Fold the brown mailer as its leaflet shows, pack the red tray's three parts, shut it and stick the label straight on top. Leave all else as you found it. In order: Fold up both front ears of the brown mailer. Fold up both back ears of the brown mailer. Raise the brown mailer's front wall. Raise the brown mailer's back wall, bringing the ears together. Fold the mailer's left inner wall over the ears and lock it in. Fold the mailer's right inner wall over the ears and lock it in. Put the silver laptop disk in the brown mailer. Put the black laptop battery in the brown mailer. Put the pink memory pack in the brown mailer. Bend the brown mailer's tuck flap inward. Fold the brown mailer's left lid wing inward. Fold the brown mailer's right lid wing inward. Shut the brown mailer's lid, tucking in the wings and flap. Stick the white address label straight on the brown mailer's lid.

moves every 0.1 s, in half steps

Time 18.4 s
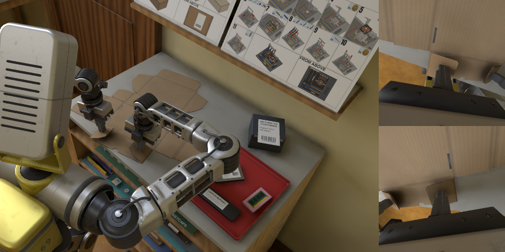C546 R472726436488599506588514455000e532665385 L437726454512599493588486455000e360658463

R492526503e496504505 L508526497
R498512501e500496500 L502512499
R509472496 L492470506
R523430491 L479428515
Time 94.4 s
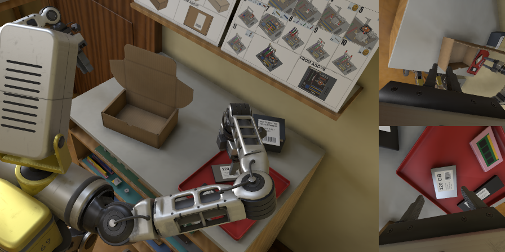C546 R547717417500600500521500402091e545653347 L421692494552582476574443465022e342657456

R518510485500518500500
R503502498500504500500
R500500500
hold
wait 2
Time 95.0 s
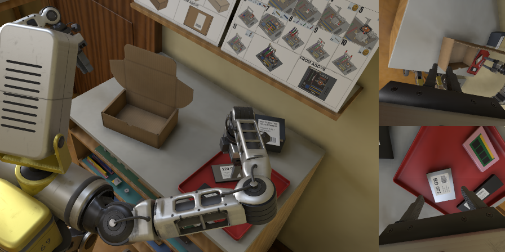C546 R548718416500600500517500401091e546654345 L421692494552582476574443465022e342657456

hold
R499498498
hold
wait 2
R500538497
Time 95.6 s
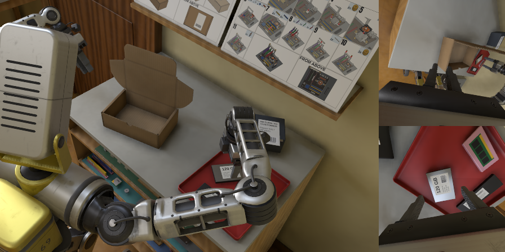C546 R548717416500600500517500401091e546654344 L421692494552582476574443465022e342657456

R502570496
R504566495
R502536499
R500514500
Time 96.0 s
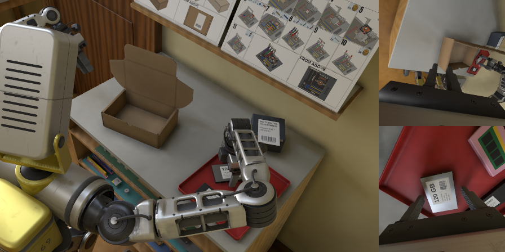C546 R548729415500600500517500401091e547658345 L421692494552582476574443465022e343657456

R500504500
hold
R500500500500500500470
hold
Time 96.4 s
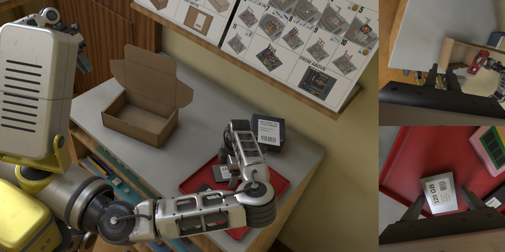C546 R548730415500600500517500401077e547658345 L421692494552582476574443465022e342657456

hold
hold
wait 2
R497446502500506500500
R486394512500516500500e488456501
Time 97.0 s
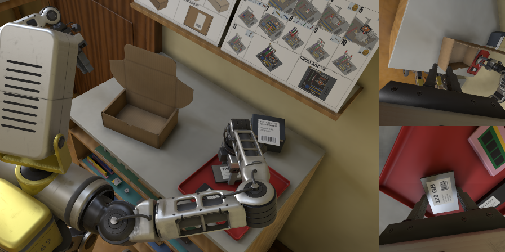C546 R548726416500600500515500401069e547657345 L421692494552582476574443465022e342657456

R455394537500526500500
R425428560497536500500
R407454576497540500500
R400466580500542500500e461462587
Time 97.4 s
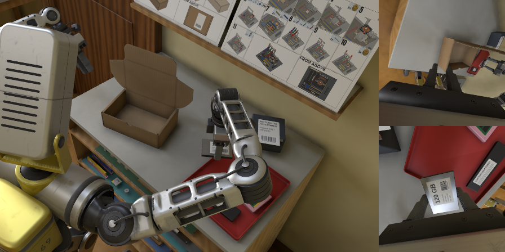C546 R534708427500600499491499400069e542647356 L421692494552582476574443465022e343657456

R397474580503542500500e453466587
R394478579503540500500e446472587
R390486573500532500500e441480586
R386492568500524500500e436486582
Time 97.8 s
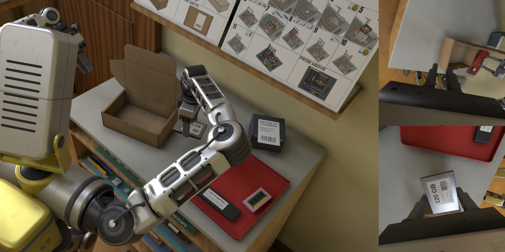C546 R514704442500600500465500406069e530641375 L421692494552582476574443465022e343657456

R384496565e431492578
R383500563e425500575
R383500563e417506573
R386506561e414514568
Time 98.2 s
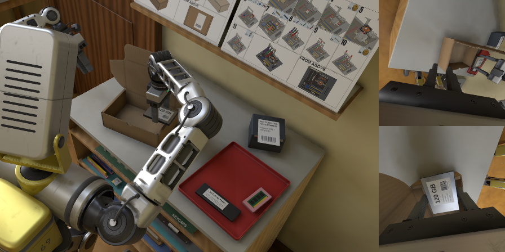C546 R486703458500600499458499409069e513641392 L421692494552582476574443465022e343657456

R400534553e423528561
R424570541e443544550
R460604523e471552535
R489618508
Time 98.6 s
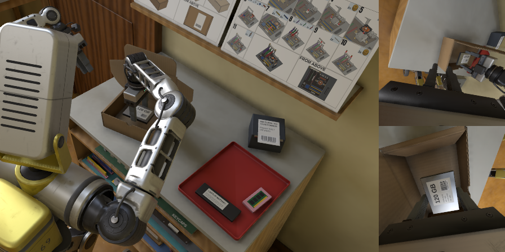C546 R469717467500600499458499409069e500649404 L421692494552582476574443465022e342657456

R502590499
R502548499
R502516499
hold
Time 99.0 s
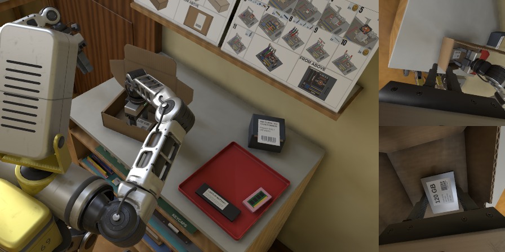C546 R469730467500600500458500409069e501655405 L421692494552582476574443465022e342657456

R502500499
hold
hold
hold
R502500499
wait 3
R500500500500502500514
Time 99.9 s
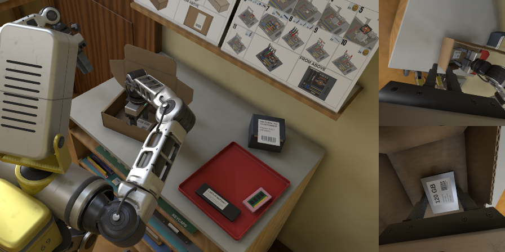C546 R469730467500600500458500409069e501655405 L421692494552582476574443465022e342657456

hold
R500500500500500500500
hold
R500472500
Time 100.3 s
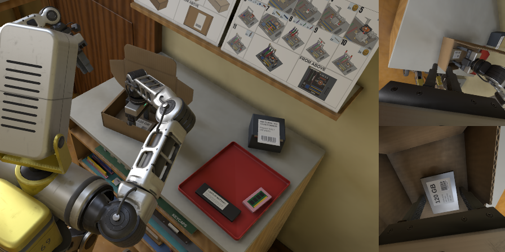C546 R469730467500600500458500409083e501655405 L421692494552582476574443465022e342657456

R500422500
R508388497
R522384489
R548410474500500500476
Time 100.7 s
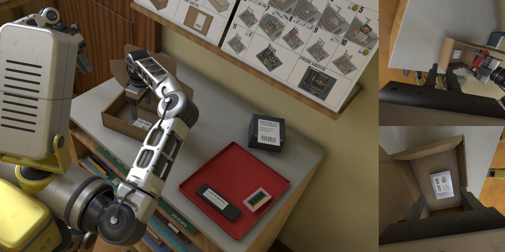C546 R471710466500600500458500409083e502646401 L421692494552582476574443465022e342657456

R579454456e562462449
R603486445e578476437
R611498442e582488432
R612500440e575494430
